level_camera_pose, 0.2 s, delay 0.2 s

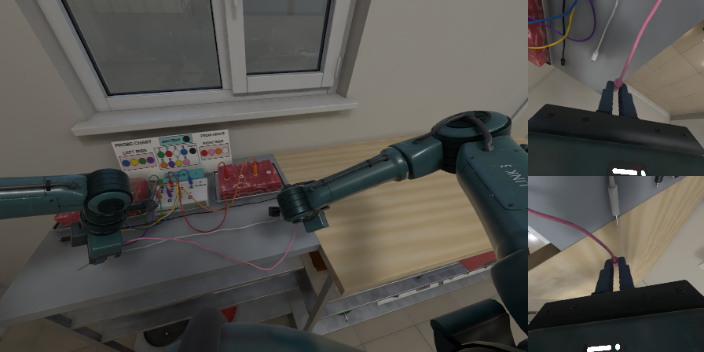R 162 436 379, 48 70 53, -28 -45 85, 11. L -369 408 225, -50 86 -8, 53 24 -81, 11. Base. Head -14 39. Camera 513, 0 63 78, 100 0 0
R540609345548570553472455585011 L408602306450586492553524419011 B500500500 E500500

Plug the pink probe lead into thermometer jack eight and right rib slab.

R517606345529566570501427568000 L407592307466593510578534447000
